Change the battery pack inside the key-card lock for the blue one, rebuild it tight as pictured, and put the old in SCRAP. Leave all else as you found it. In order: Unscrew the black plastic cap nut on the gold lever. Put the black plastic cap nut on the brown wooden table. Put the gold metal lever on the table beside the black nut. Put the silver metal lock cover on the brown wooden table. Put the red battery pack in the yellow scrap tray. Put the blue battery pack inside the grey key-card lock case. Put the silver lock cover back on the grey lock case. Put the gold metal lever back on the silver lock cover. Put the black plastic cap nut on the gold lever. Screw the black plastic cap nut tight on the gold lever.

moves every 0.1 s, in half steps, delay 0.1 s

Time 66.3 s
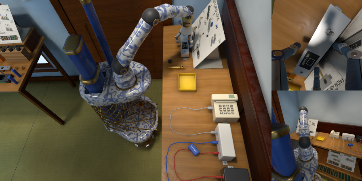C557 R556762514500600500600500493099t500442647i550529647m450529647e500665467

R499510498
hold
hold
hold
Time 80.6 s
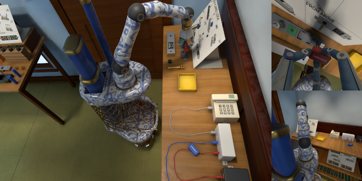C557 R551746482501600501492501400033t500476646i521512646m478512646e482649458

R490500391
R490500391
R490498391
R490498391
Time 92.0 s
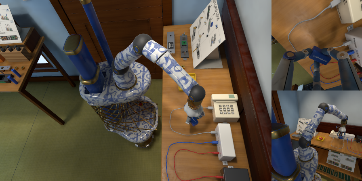C557 R545746362500600499542499409033t500476646i522512646m479512646e489654413

R507498615503510501500
R507498615503510501500
R509498614501512502500i485494494
R508498613501512502500
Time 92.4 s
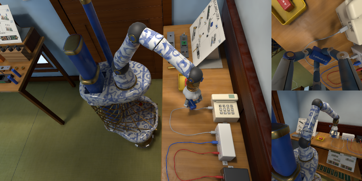C557 R546746386500600499534499406033t500476646i521512646m479512646e484648425

R508500613503512501500
R506500614502512499500
R509498614502510499500
R507498615501510502500
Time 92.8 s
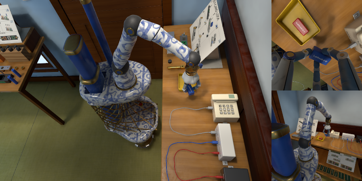C557 R548746413500600500525500403033t500476646i521512646m478512646e479645433

R508498613501510502500
R508500613502512499500
R507500615502512499500
R507498615502510499500
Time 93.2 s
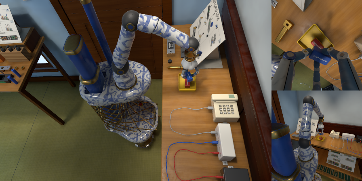C557 R549746434500600499518499402033t500476646i521512646m478512646e478645440

R508498613502510499500
R508498613501512502500
R506500614501512502500
R507500615502510499500
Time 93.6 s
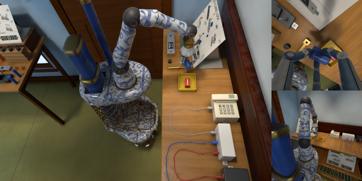C557 R551746462500600499509499400033t500476646i521512646m478512646e480646447

R508498613502510499500
R508500613502512499500e522516533
R506500614502512499500
R506500614502512499500
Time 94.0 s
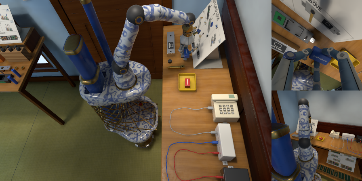C557 R552746483500600499501499400033t500476646i521512646m478512646e484649455

R508500613502510499500
R507508601502510499500
R505518583502508499500
R502536554m515494494
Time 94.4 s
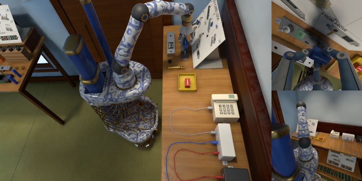C557 R553748504500600500494500400033t500476646i521512646m478512646e488655466

R502552528500502500500
R499550510
R499538503
R500520500502500499500
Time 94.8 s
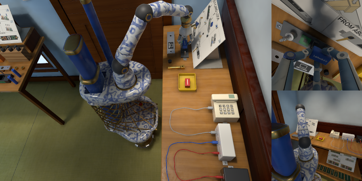C557 R553758508500600499493499400033t500476646i521512647m479513646e492659469

hold
hold
R499498498
hold
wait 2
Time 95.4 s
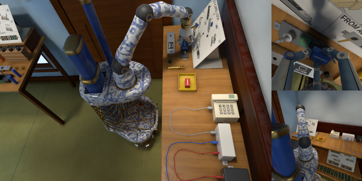C557 R553759508500600500493500400033t500476646i521512647m479513646e492659469

R500510500
R500518500497500499500
R500520500
R500518500i484494493
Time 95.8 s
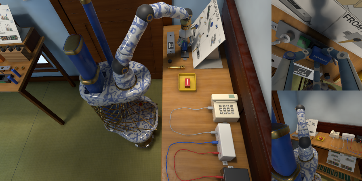C557 R553762508500600499493499400033t500477646i521512647m479513646e493660471

R500518500
R500516500
R498510501
hold
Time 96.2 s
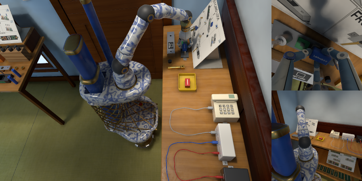C557 R553765508500600499493499400033t500477646i521513646m479513647e494662471

hold
Rt500507497i488495495m511494495
Rt500502499i496498499m504498499
Rt500499500i501500500m499500500
Rt500499500i501501500m499501500
Rt500498500i501501500m498501500
Rt500497500i501501500m498502500
Rt500494500i504503500m495503500
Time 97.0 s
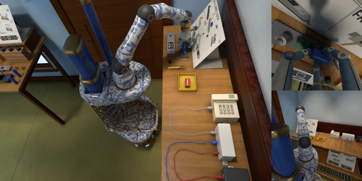C557 R553765508500600499493499400037t500475646i524514647m477513647e494662471

Rt500494500i506504499
Ri504503500
Rt500497501i502501500m498501500
hold
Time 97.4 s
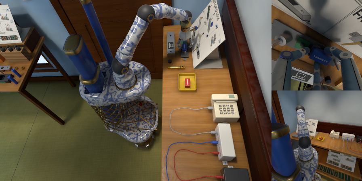C557 R553765508500600499493499400049t500468647i529517647m472516647e494662471

hold
R502480499
R499458498500498500500
R496440501500492500500
R491434504498482501500t500498500i502501500m498501500
